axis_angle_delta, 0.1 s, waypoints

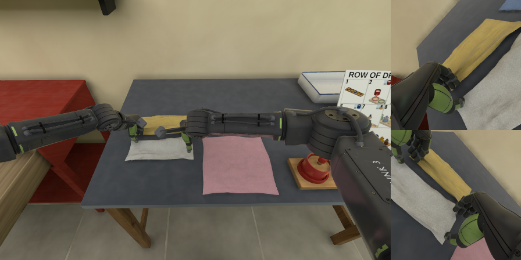R 538 32 52, 0 1 -100, 97 23 0, 50, tips 15 14 124, 21 79 125, 4 79 125, -13 80 122, -28 82 109. L 595 235 27, 0 0 -100, -99 15 0, 27, tips 15 -26 124, 21 -67 125, 4 -68 125, -12 -68 122, -28 -70 109. Base. Head 0 46. Camera 105 1 574, 69 0 -72, 0 -100 0

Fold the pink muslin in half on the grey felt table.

right position: -0.2 -0.9 1.0; rotation: -0.04 0.04 -1.00 1.5; gripper: 5.1; thumb: 0.0 0.0 0.0; index: 0.0 0.0 0.0; middle: 0.0 0.0 0.0; ring: 0.0 0.0 0.0; little: 0.0 -0.1 0.0
left position: 0.0 -0.6 2.8; rotation: -0.20 -0.12 -0.97 0.7; gripper: 2.8; thumb: 0.0 0.1 0.1; index: 0.0 0.0 0.0; middle: 0.0 -0.1 0.0; ring: 0.0 0.0 0.0; little: 0.0 0.0 0.0
base: 0.1 0.0 0.0
head: 0.2 0.0
